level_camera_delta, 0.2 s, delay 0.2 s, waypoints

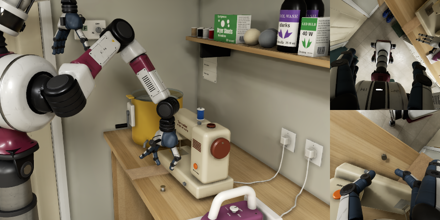R 1 587 1205, -5 100 4, -83 -6 56, 45, tips 0 -32 145, 23 100 132, 0 31 146, -23 100 132. L -366 164 1347, 0 100 0, 92 0 -39, 126, tips 0 76 145, 23 -74 147, 0 -74 147, -23 -74 147. Camera 1561, 0 29 96, 100 0 0

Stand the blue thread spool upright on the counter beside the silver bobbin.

R526349516500500500501t500499500i500504496m500500500r500503498 L500500500500500500500
